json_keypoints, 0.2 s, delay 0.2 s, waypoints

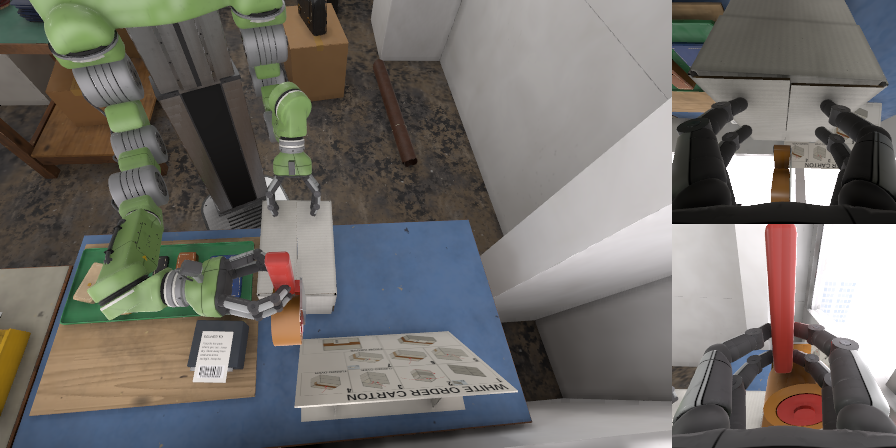R 750 -23 1209, 41 91 0, 91 -41 7, 15, tips 18 -17 145, 18 14 146, -18 14 146, -18 -17 146. L 513 88 1019, 54 -25 -80, 41 91 -1, 81, tips 18 48 146, 18 -49 146, -18 -48 147, -18 48 147. Base. Camera 917 -41 1713, -40 26 -88, 46 89 5
{"right": {"points": [700.7, -132.7, 1208.4, 734.3, -16.2, 1207.5, 766.1, -30.7, 1209.8], "thumb": [18.2, -16.6, 145.3], "index": [18.4, 14.5, 145.6], "middle": [-18.4, 13.9, 146.1], "ring": [-18.4, -17.2, 146.2]}, "left": {"points": [448.6, 117.7, 1115.0, 534.1, 133.5, 1018.1, 492.6, 41.6, 1019.0], "thumb": [18.4, 48.1, 146.4], "index": [18.4, -48.7, 146.5], "middle": [-18.4, -47.5, 146.6], "ring": [-18.4, 47.7, 146.7]}, "base": [0.0, 0.0, 0.000]}

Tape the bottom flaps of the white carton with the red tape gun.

{"right": {"points": [700.5, -132.6, 1159.4, 741.0, -19.3, 1157.9, 759.4, -27.6, 1159.4], "thumb": [18.2, 11.3, 130.4], "index": [18.4, -25.2, 120.2], "middle": [-18.4, -27.9, 117.3], "ring": [-18.4, 24.6, 119.8]}, "left": {"points": [449.7, 116.9, 1105.5, 536.2, 136.9, 1008.4, 491.6, 38.6, 1008.4], "thumb": [19.4, 51.4, 146.6], "index": [18.4, -51.7, 147.5], "middle": [-18.4, -47.9, 146.6], "ring": [-18.4, 48.1, 146.7]}, "base": [-0.2, -0.7, 0.001]}
